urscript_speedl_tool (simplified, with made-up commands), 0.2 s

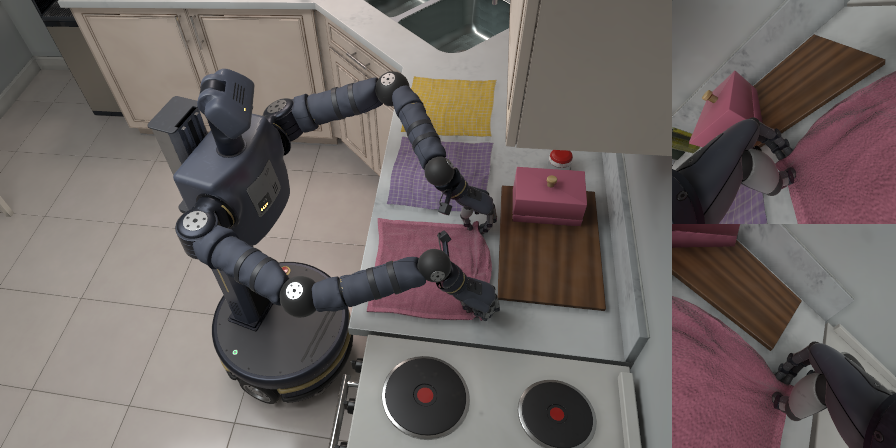R 202 1270 753, 0 100 0, 99 0 -15, 17, tips 15 30 124, 24 61 126, 6 62 125, -10 40 66, -21 39 59. L 240 1270 1006, 0 100 0, -99 0 15, 16, tips 14 -30 124, 24 -62 125, 6 -61 125, -10 -40 66, -21 -39 60. Base. Camera 2196, -9 77 64, 99 11 0

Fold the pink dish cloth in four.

right: speedl(in_tool([0.001, -0.014, -0.001, 0.00, 0.00, 0.00]), a=5)
right: rq_move(227)
right: set_thumb([-0.001, 0.007, 0.001])
right: set_index([0.000, -0.016, 0.002])
right: set_middle([0.000, -0.011, 0.000])
right: set_ring([0.000, 0.000, 0.000])
right: set_little([0.000, 0.000, 0.000])
left: speedl(in_tool([-0.001, 0.011, -0.003, 0.00, 0.00, 0.00]), a=5)
left: rq_move(230)
left: set_thumb([0.001, -0.016, 0.000])
left: set_index([0.000, 0.015, 0.000])
left: set_middle([0.000, 0.016, 0.000])
left: set_ring([0.000, 0.000, 0.000])
left: set_little([0.000, 0.000, 0.000])
set_base([0.000, 0.000, 0.00])
